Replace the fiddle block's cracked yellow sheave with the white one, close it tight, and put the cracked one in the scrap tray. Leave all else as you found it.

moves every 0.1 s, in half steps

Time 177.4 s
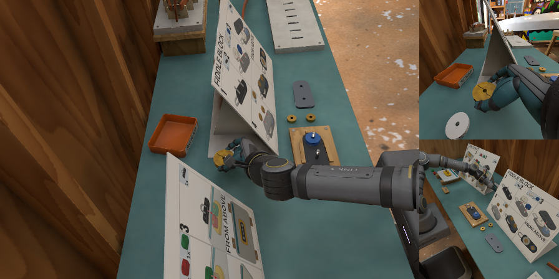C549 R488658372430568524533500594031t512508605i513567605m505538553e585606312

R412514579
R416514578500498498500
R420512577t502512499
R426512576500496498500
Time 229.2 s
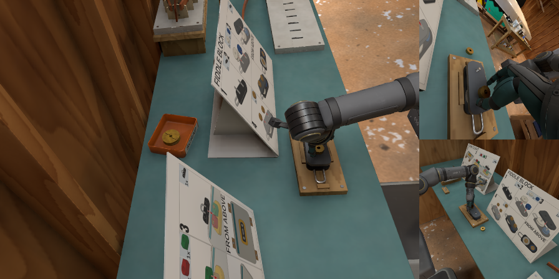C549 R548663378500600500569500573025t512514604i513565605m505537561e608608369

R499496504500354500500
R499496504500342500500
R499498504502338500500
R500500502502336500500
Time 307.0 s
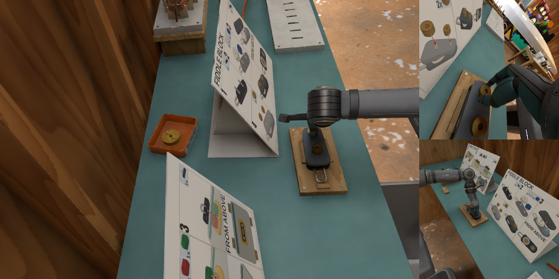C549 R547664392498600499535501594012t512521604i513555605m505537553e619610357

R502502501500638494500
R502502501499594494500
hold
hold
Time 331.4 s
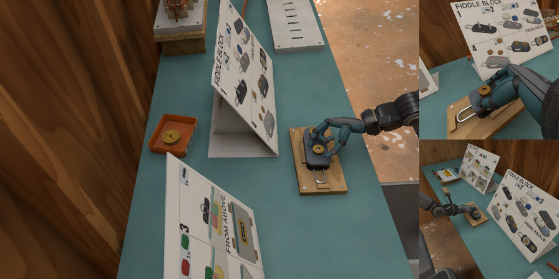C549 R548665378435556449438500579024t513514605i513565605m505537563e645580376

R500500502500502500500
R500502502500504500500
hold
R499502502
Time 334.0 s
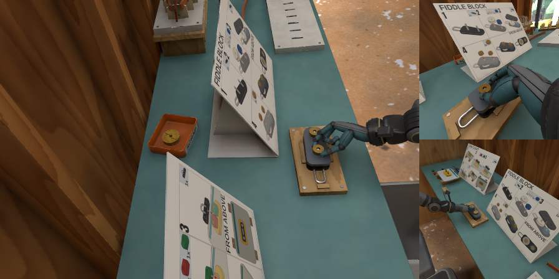C549 R549665377424556467459500591008t513527603i514558604m506537553e654590358

R501500506500528500500
R501498504498526500500e577698389
R500498502499526502500
R500498502499526502500
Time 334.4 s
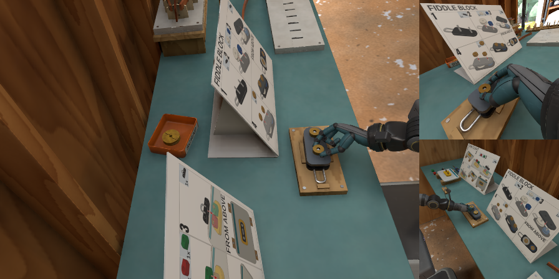C549 R548665377421556476472500596008t512527603i514558604m506537553e665614342

R500498502500528502500
R501498504500528500500t509543469i510452464m500501499
R501500506500530500500
R501500506500528500500
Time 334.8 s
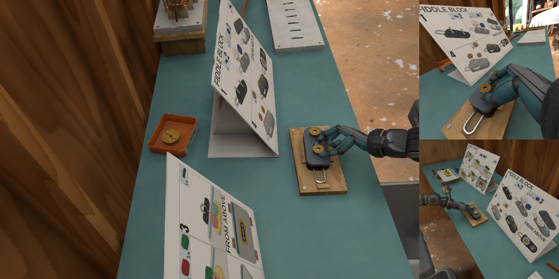C549 R548665377418556487485501599008t511528603i514559605m505538553e668637338

R502500508502522500500
hold
hold
hold
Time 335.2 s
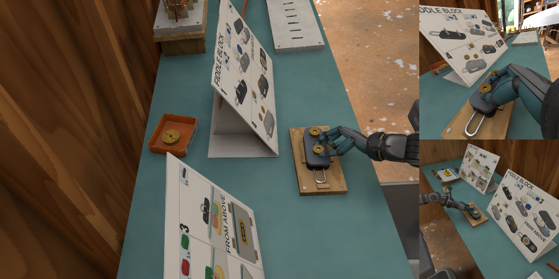C549 R548665377417556493491500600008t511528603i514559605m505538552e667643338

hold
R502500508500508500500
R502500508500512500500
R502500508500516500500
R502500508502518500500
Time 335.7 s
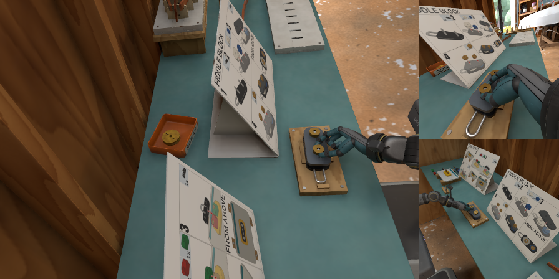C549 R548665376417556496496501600008t511528603i514559605m505538552e667645338

hold
R502500508
hold
hold
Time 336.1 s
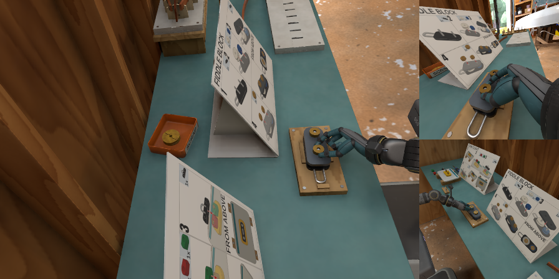C549 R548665376417556499500500600008t511528603i514559605m505538552e666647338

Rt512542470i511451464
hold
R502500508500508500500
R502500508500512500500
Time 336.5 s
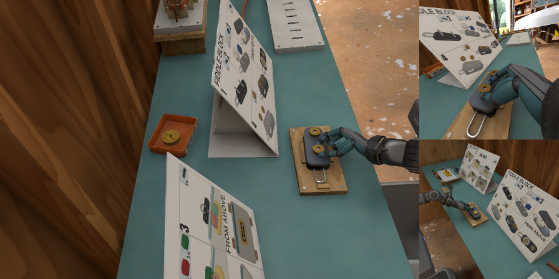C549 R548665377417556500501500600008t513528603i513559605m505538552e666648338

R501500506500516500500
R501500506500518500500
R501500506500516500500
hold
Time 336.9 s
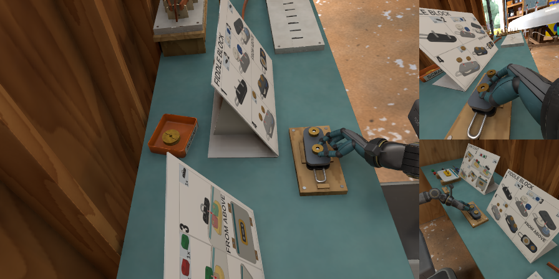C549 R549665377417556507508500600007t515528603i512557603m505538552e664650338

R498500507i512454467
hold
hold
Rt503525488i505473489
Rt500501500i500499500
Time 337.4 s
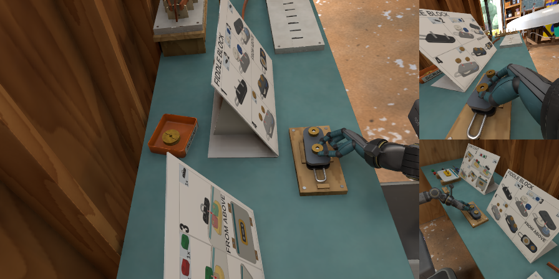C549 R549665377417556508509500600007t516528603i513557603m505538552e664650338

Rt500499500i500501500
Rt500500499i500503500
Rt501501499i500503500
Rt501500499i500503500
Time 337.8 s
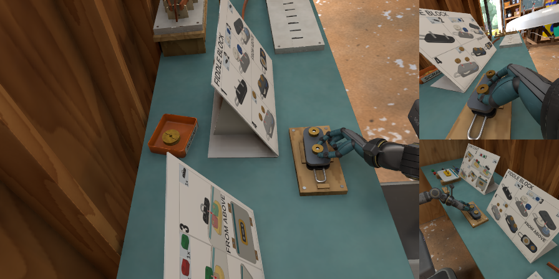C549 R549665377417556508510500600013t515522604i513559604m505538552e664650338

Rt500492500i500508501m500499504
Rt499489500m500499505
Rt498489501i500504501
Rt498496501i500500501m500500505
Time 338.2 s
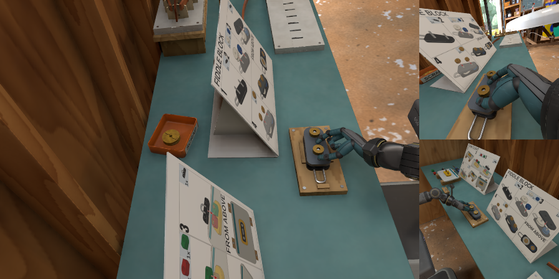C549 R549665377417556508510500599026t514513604i512566605m505537557e663650338

Rt499500501m500500505
hold
Rt500502500
Rm500500501
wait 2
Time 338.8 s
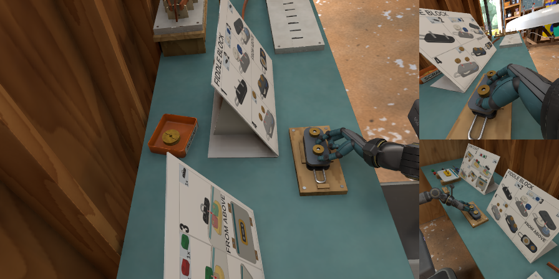C549 R549665377417556508510500600025t513514604i512565605m505537562e664650338

R502474501t499495500i500506500
R507446502t499497500i500503500
R518408512499504496500t500492500i500507500
R527384524499506494500t500489500i500510500
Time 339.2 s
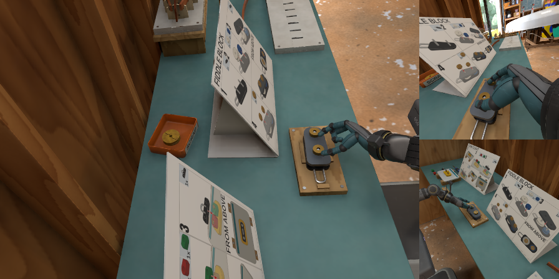C549 R550656378418556509511500599033t512509605i512570606m505537562e664647338

R537368538499510490500t500484500i500515500
R543364547499510488500t500487500i500513500
R543370549499512488500
R541382547498510490500
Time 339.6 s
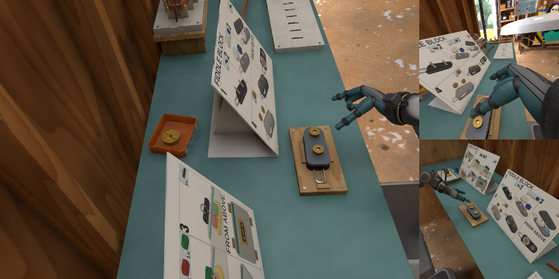C549 R557636384422562512516500599054t512494605i512584605m505537562e664635337

R533404539498510492500t500499500
R524428531499508494500
R513456519
hold
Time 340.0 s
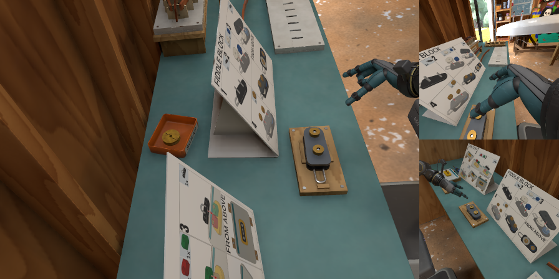C549 R561625389425564515520501598055t512493604i512583606m505537562e663628338

hold
hold
hold
hold
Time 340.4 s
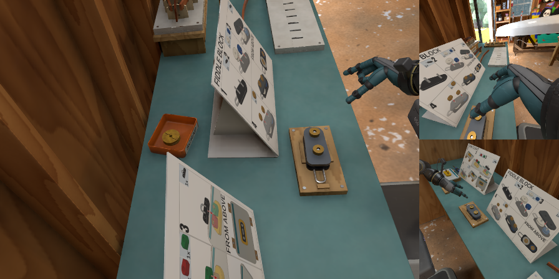C549 R561624389425564515520500598055t512493604i512584606m505537562e662628338

hold
hold
hold
hold
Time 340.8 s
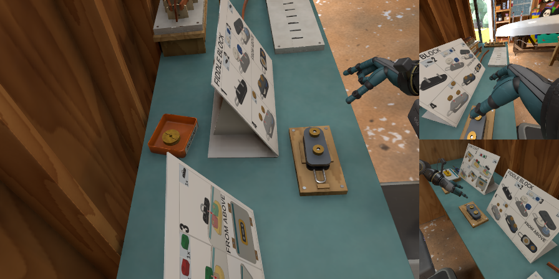C549 R561624389425564515520500598055t512493604i512584606m505537562e662628338

done
